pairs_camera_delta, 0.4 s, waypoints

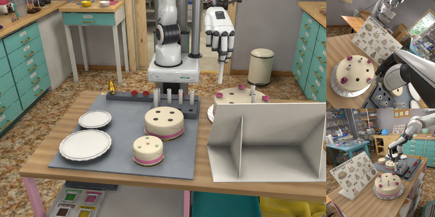R 239 -207 1235, 1 87 50, 11 50 -86, 7, tips 22 52 176, 34 79 178, 9 81 178, -14 61 80, -32 60 72. Base. Camera 694, -2 -87 -50

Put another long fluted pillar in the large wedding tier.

position x=+50 y=+25 z=+23 rotation rx=+0.2 ry=+0.7 rz=+0.1 grip=-7 thumb thumb_x=+1 thumb_y=+9 thumb_z=-3 index index_x=-1 index_y=-5 index_z=-2 middle middle_x=+0 middle_y=-5 middle_z=-2 ring ring_x=+0 ring_y=+1 ring_z=+0 little little_x=+0 little_y=+0 little_z=+0 | base forward=+0 left=+0 turn_left=+0.0
